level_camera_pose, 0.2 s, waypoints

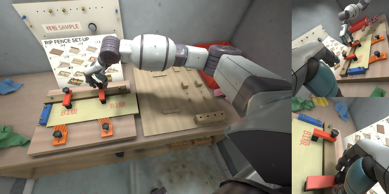R -252 523 467, 2 100 1, -96 1 28, 37, tips 21 30 153, 34 87 155, 9 87 154. L -710 413 186, 26 94 23, -71 35 -62, 119, tips 21 14 152, 30 -130 154, 6 -130 154. Base. Head -27 54. Camera 654, 0 81 59, 100 0 0
R437631367502600501404501528037t500500500i500500500m500500500 L322603297526594523429535438119t500500500i500500500m500500500 B500500500 E500500

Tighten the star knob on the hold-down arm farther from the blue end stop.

R437631367501600500400501495037
